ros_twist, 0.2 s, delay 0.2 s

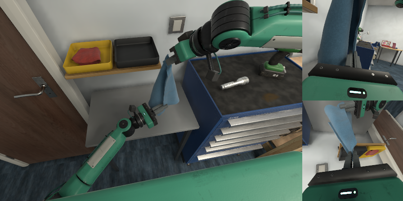R 513 -152 1234, 55 38 -75, -46 88 11, 4. L 506 -148 987, 32 -93 17, -95 -32 0, 3. Base. Camera 129 -15 1519, 61 -11 -78, -18 -98 0

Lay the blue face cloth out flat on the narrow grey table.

right_twist: {linear: {x: -0.041, y: 0.011, z: -0.078}, angular: {x: 0.45, y: 0.58, z: -0.72}}
right_gripper: {position: 0.000}
left_twist: {linear: {x: -0.036, y: 0.150, z: 0.034}, angular: {x: 0.46, y: 0.05, z: -0.40}}
left_gripper: {position: 0.000}
cmd_vel: {linear: {x: 0.000, y: 0.000}, angular: {z: 0.00}}
